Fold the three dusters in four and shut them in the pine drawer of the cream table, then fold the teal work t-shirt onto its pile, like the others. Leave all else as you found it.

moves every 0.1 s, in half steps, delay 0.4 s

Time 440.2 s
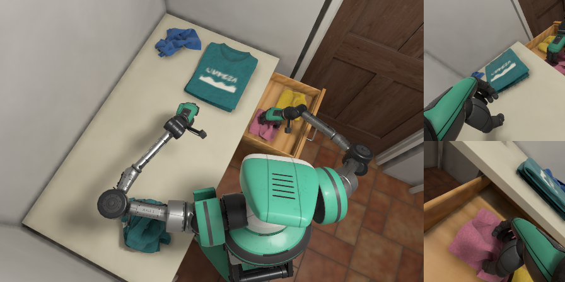C569 R581871413505600498406505535056t515511625i521583626m504583625r488583622l473585609e652800344 L483801388506598517468518407032t515477624i521430625m504429625r488429621l472427609e423757289

hold
R501502498
hold
R504502498
R504502498
R504502498
R504500498
R506500499
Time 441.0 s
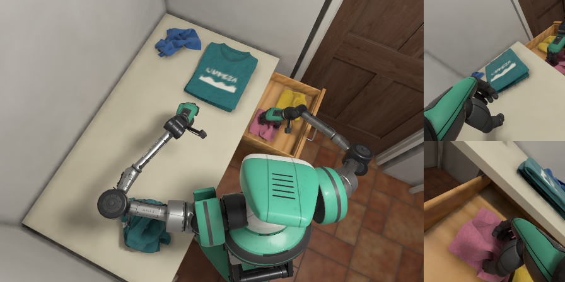C569 R581871412505600498406505535056t515511625i521583626m504583625r488583622l473585609e652800344 L483801388506598517468518407032t515477624i521430625m504429625r488429621l472427609e423757289

R506502499
hold
R504502498
R504500498
R504500498
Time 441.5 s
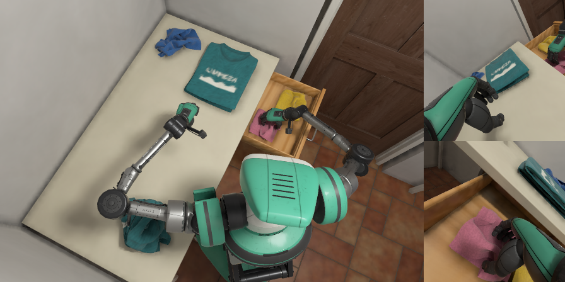C569 R582872412505600498406505535056t515511625i521583626m504583625r488583622l473585609e653800343 L483801388506598517468518407032t515477624i521430625m504429625r488429621l472427609e423757289

R506502499
hold
R504502498
R504502498
hold
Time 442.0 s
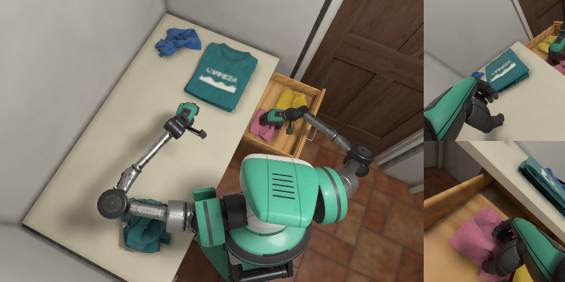C569 R583872412505600498406505535056t515511625i521583626m504583625r488583622l473585609e653800343 L483801388506598517468518407032t515477624i521430625m504429625r488429621l472427609e423757289

hold
R500488500
R500472500
R497456500500498500500
R493446502
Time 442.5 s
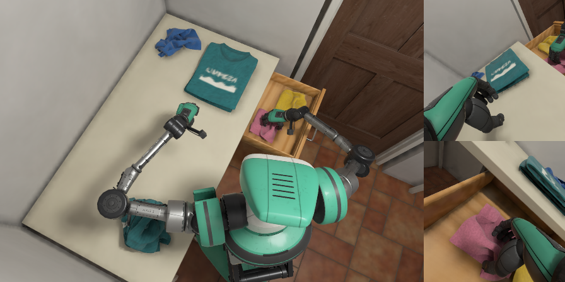C569 R584873411505600498406505535056t515511625i521583626m504583625r488583622l473585609e654800342 L483801388506598517468518407032t515477624i521430625m504429625r488429621l472427609e423757289

R491444506500500500500
R487446508500504500500
R479446512
R476450515498504499500
R476458512
